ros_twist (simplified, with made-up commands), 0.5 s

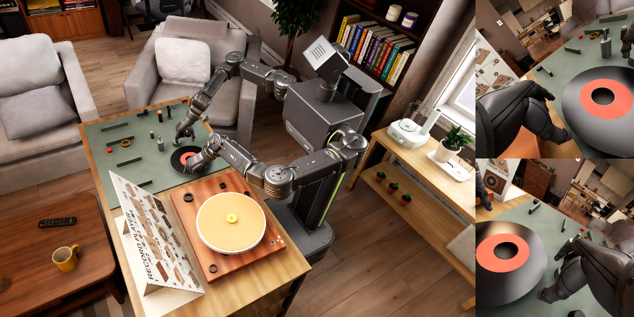R 512 -325 58, 3 20 -98, 99 -15 0, 41, tips 13 3 105, 13 75 105, 5 37 62, -9 34 55, -18 33 50. L 543 -142 64, -3 -20 -98, -99 15 0, 41, tips 13 -4 105, 13 -80 106, 5 -37 61, -8 -34 54, -18 -33 49. Base. Camera 853 689 1067, -37 -58 -73, -88 48 6

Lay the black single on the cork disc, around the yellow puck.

right_twist: {linear: {x: 0.000, y: 0.004, z: 0.000}, angular: {x: 0.00, y: 0.00, z: 0.00}}
right_gripper: {position: 0.041}
right_thumb: {thumb_x: 0.000, thumb_y: 0.000, thumb_z: 0.000}
right_index: {index_x: 0.000, index_y: 0.000, index_z: 0.000}
right_middle: {middle_x: 0.000, middle_y: 0.000, middle_z: 0.000}
right_ring: {ring_x: 0.000, ring_y: 0.000, ring_z: 0.000}
right_little: {little_x: 0.000, little_y: 0.000, little_z: 0.000}
left_twist: {linear: {x: 0.000, y: 0.005, z: -0.002}, angular: {x: 0.00, y: 0.00, z: 0.00}}
left_gripper: {position: 0.041}
left_thumb: {thumb_x: 0.000, thumb_y: 0.000, thumb_z: 0.000}
left_index: {index_x: 0.000, index_y: 0.000, index_z: 0.000}
left_middle: {middle_x: 0.000, middle_y: 0.000, middle_z: 0.000}
left_ring: {ring_x: 0.000, ring_y: 0.000, ring_z: 0.000}
left_little: {little_x: 0.000, little_y: 0.000, little_z: 0.000}
cmd_vel: {linear: {x: 0.000, y: 0.000}, angular: {z: 0.000}}
